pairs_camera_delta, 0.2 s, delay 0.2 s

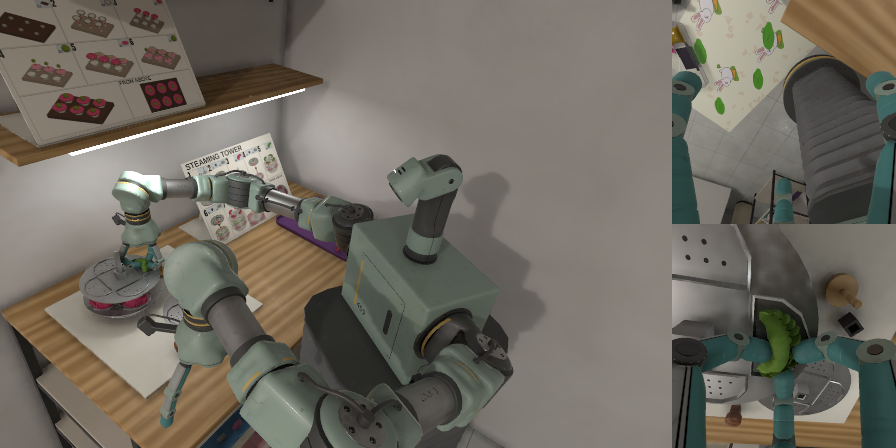R -522 114 1161, -10 84 53, 85 -21 49, 19, tips 0 -19 132, 15 8 133, -14 8 133. L -206 258 688, -12 83 55, -43 -54 72, 142, tips 0 82 147, 71 -41 147, -71 -41 147. Base. Camera 1721, 13 -83 -55

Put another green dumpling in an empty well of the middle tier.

R: position x=+0 y=+0 z=+0 rotation rx=-0.1 ry=+0.1 rz=+0.1 grip=+27 thumb thumb_x=+0 thumb_y=-12 thumb_z=+1 index index_x=+12 index_y=+7 index_z=+0 middle middle_x=-13 middle_y=+7 middle_z=+0 | L: position x=+0 y=+0 z=+0 | base forward=+0 left=+0 turn_left=+0.0
